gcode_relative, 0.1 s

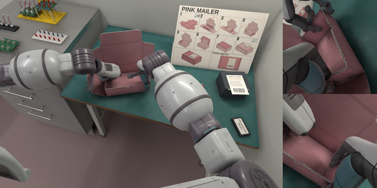R 652 -267 52, -2 -3 -100, 91 40 -3, 34, tips 21 20 154, 22 95 155, 8 54 93. L 650 -78 25, 28 35 -89, -56 82 15, 0, tips 19 -46 153, 25 -63 155, 9 -56 79. Base. Camera 103 -372 740, 56 12 -82, 21 -98 0

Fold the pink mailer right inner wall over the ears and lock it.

T1 G91 G1 X0.3 Y-1.6 Z0.9 A-1.2 B-0.3 C0.1 S34.1
T1 M100 (index) -0.6 1.1 -1.0
